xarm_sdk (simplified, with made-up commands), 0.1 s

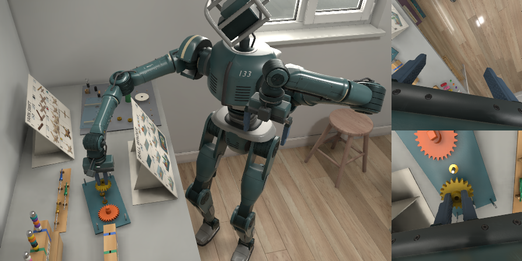R 567 -293 872, 0 1 -100, 70 -71 -1, 18. L 358 260 1247, 0 0 -100, -4 100 0, 110. Base. Camera 1172 555 1932, -65 -43 -63, -57 82 2
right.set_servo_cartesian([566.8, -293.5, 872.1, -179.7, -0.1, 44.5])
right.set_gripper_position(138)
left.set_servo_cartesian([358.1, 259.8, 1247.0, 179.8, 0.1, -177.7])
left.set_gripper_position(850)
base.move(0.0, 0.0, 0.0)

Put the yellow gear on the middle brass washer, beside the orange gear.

right.set_servo_cartesian([590.1, -275.1, 861.6, -180.0, 0.0, 45.1])
right.set_gripper_position(0)
left.set_servo_cartesian([358.1, 259.9, 1247.0, 179.9, 0.0, -177.7])
